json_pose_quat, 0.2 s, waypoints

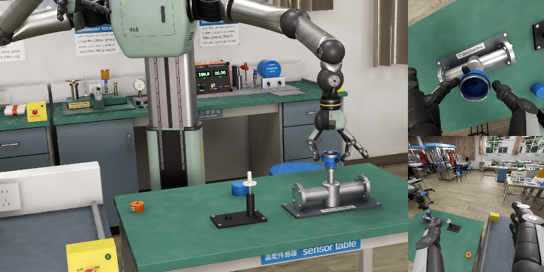R 508 -77 1427, 68 67 -29, 71 -70 7, 126, tips 0 -75 145, 23 74 147, 0 74 147, -23 74 147. L 467 655 961, -1 -1 -100, 1 -100 1, 61, tips 0 40 145, 23 -102 129, 0 -38 147, -23 -101 131. Base. Camera 2204 686 1437, -95 -23 -23, -22 97 -5
{"right": {"position": [0.508, -0.077, 1.427], "rotation": [0.206, -0.732, -0.330, -0.559], "gripper": 0.126, "thumb": [0.000, -0.075, 0.145], "index": [0.023, 0.074, 0.147], "middle": [0.000, 0.074, 0.147], "ring": [-0.023, 0.074, 0.147]}, "left": {"position": [0.467, 0.655, 0.961], "rotation": [0.004, 1.000, 0.005, -0.005], "gripper": 0.061, "thumb": [0.000, 0.040, 0.145], "index": [0.023, -0.102, 0.129], "middle": [0.000, -0.038, 0.147], "ring": [-0.023, -0.101, 0.131]}, "base": [0.000, 0.000, 0.000]}

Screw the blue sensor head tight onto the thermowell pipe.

{"right": {"rotation": [0.206, -0.732, -0.331, -0.559]}, "left": {"position": [0.467, 0.656, 0.961], "rotation": [0.003, 1.000, 0.006, -0.001], "gripper": 0.060, "ring": [-0.023, -0.104, 0.128]}}
